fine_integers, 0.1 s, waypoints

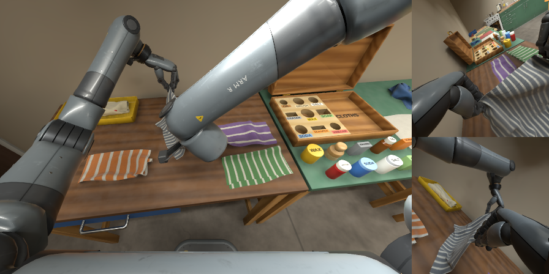R 464 87 1028, 36 15 -92, 84 38 39, 0, tips 16 45 124, 24 56 126, 6 48 125, -13 47 121. L 667 141 1037, -9 -8 -99, -29 96 -6, 0, tips 14 -39 124, 24 -50 125, 6 -49 125, -13 -47 121. Base. Head 0 52. Camera 125 0 1415, 62 0 -79, 0 -100 0
46441,8670,102777,15636,24136,4871,0,1581,4499,12408,2424,5597,12627,560,4828,12543,-1257,4720,12118,66698,14088,103747,4340,-30063,1081,0,1443,-3850,12379,2373,-5005,12481,560,-4934,12537,-1258,-4727,12117,0,0,0,21,9074

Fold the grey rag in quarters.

46681,7909,101958,14879,24502,5250,3,2136,7612,11010,2214,3478,11714,560,3933,12029,-1302,4712,12120,66935,13281,102927,4822,-29547,423,0,2050,-6873,11026,2186,-3162,11622,560,-3863,11955,-1305,-4802,12119,-1,0,2,44,9065
